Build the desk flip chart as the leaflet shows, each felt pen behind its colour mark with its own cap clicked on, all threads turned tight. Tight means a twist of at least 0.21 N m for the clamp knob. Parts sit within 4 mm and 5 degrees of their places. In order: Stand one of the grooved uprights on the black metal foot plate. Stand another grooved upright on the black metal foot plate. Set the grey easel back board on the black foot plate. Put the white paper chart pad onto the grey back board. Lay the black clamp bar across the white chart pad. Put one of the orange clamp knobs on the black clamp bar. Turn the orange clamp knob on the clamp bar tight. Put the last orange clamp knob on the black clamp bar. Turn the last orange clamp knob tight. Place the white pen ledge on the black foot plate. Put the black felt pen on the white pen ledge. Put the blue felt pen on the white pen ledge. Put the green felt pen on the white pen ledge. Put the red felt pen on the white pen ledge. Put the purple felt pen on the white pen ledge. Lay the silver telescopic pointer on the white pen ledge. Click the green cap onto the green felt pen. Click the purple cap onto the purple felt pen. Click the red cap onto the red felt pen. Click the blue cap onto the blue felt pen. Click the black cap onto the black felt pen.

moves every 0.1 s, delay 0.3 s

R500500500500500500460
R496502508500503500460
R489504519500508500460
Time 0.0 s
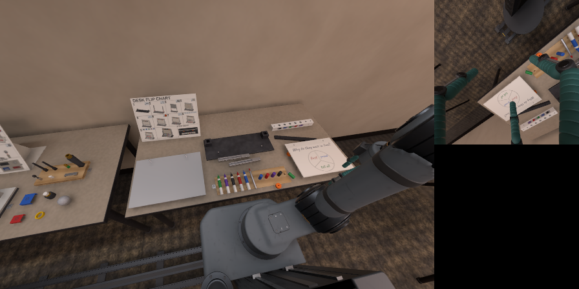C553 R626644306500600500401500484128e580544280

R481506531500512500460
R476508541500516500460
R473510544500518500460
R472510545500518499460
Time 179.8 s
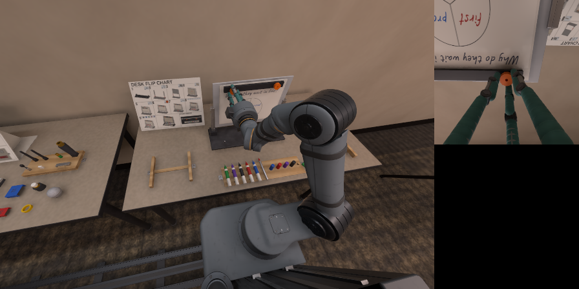C553 R516604401483500599415551485030e549555301

R500499499491500554500e500499500
R500499499491500554500
R500499500490500554500
R500499499491500554500e499499502
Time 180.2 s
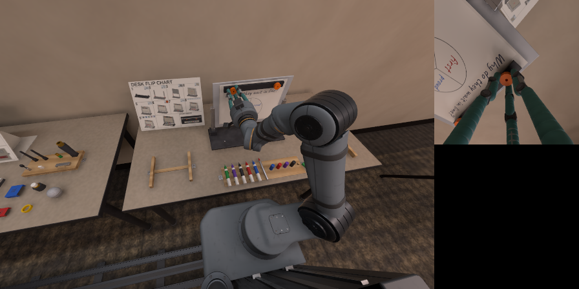C553 R516604401483500599406470484030e548555302

R500499499491501553500
R500499500490501553500
R500499499491500554500e500499501
R500499499491500554500
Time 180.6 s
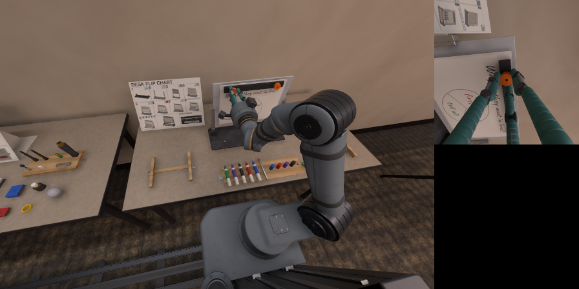C553 R516604401483500599458409493030e548555302

R500499500490501554500
R500499499491501554500
R500499499491501554500e498500502
R500499500490500554500
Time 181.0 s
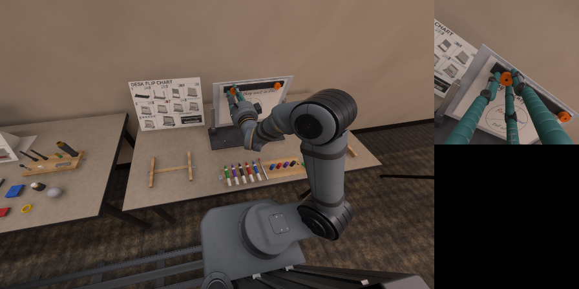C553 R516604401483500599529404505030e549554302

R500499500493501542500
R500499498497501520500
hold
hold
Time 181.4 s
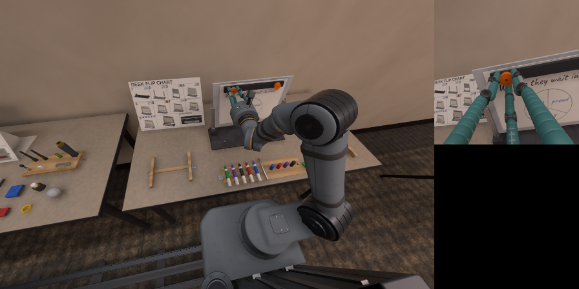C553 R516604401483500599588456516030e549554301

hold
hold
R500499500500500500510
R500499500500500500508
hold
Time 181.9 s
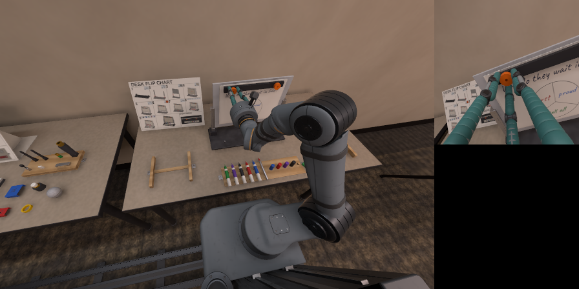C553 R516604401483500599592465516030e548555301

hold
R501502500502500487500
R501501500506500465500
R500500500509500451500
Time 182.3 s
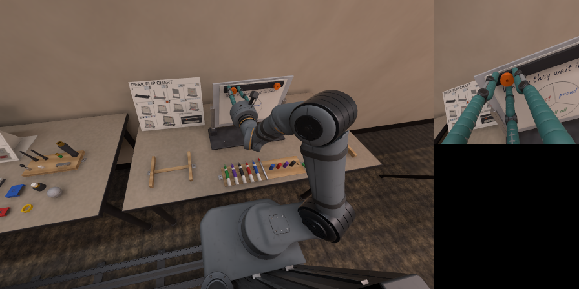C553 R516603401483500599592465516038e549555301

R499500500509500447500
R500500500509501447500
R500501500510501446500
R500500500510500446500
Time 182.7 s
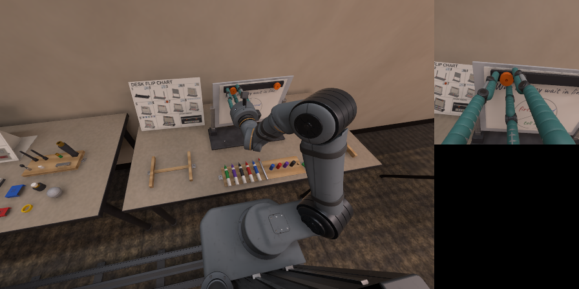C553 R516603401483500599551415509038e548554303

R500500500509500446500
R500500500509500446500
R500500500510500447500
R500500500510500447500e500499500
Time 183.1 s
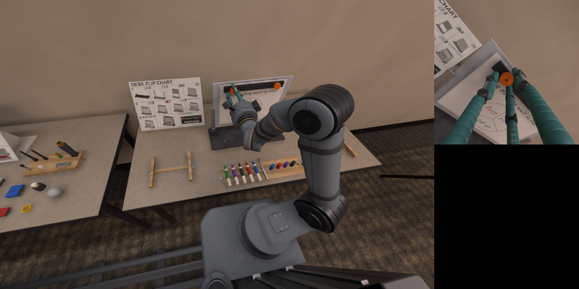C553 R516603401483500599471404495038e548553304

R500500500509500446500
R500499499509500446500e501500498
R500500501509500446500
R500501500510500446500
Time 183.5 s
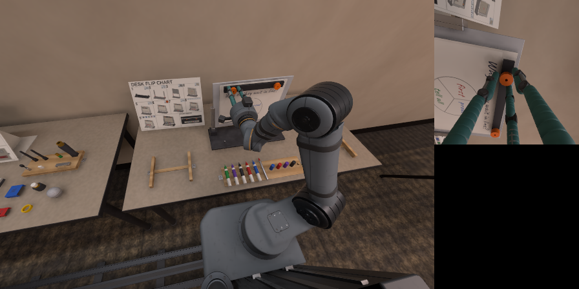C553 R516603401483500599416448486038e547553305

R500500500510500446500e500501499
R500500500509500447500
R500499499509500447500
R500500501509500446500e501499499
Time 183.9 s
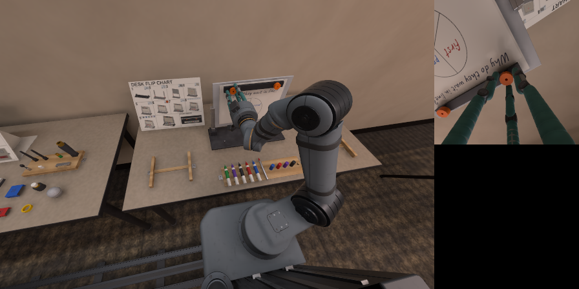C553 R516604401483500599406529484038e547552306

R500501501510500446500
R500499499510500447500e500501499
R500500500509500447500
R500500500509500446500
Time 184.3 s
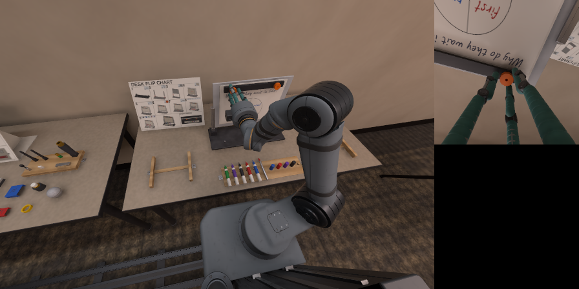C553 R516603401483500599458590493038e548552305

R500500500510500446500e500502499
R500500500510500446500
R501499499510501446500e500501498
R499500501509500446500
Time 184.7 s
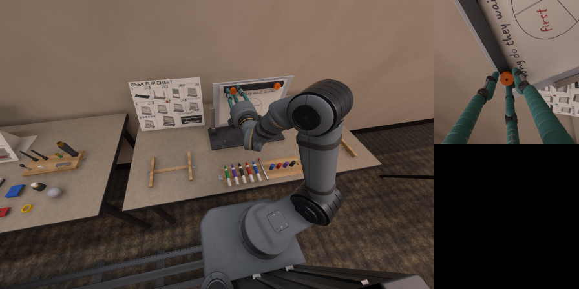C553 R516604401483500599547588508038e548552305

R500501500509500447500
R500500500508500459500
R500499500504500480500
hold
